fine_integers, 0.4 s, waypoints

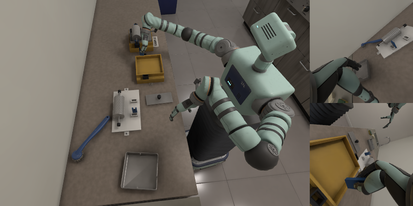R 493 -509 155, 39 -6 -92, 17 99 0, 4, tips 14 29 104, 18 47 105, 4 45 105. L 426 100 258, 0 1 -100, -99 -14 0, 81, tips 13 10 103, 18 -89 104, 3 -89 105. Base. Camera 630 440 950, -12 -53 -84, -97 24 -1
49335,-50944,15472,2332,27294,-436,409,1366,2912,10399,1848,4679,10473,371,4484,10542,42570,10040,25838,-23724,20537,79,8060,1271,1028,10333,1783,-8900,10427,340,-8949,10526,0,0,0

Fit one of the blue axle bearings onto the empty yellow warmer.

47113,-56133,12726,2113,27317,-492,0,1479,4539,9767,1731,3696,10071,344,3823,10244,42567,10067,25832,-23730,20539,79,8060,1269,1028,10333,1785,-8900,10427,340,-8949,10526,-2,1,3
